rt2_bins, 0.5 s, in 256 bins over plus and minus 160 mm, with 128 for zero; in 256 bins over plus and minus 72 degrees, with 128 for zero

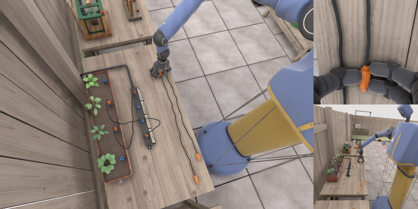R 460 -641 1, -1 -4 -100, 99 -13 -1, 9, tips 0 -17 157, 15 15 158, -15 14 159. Base. Camera 813 -18 1170, -19 -33 -93, -92 39 5

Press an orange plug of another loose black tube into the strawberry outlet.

0 132 130 152 128 128 128 255 128 128 128 128 128 128 128 128 128 128 128 128
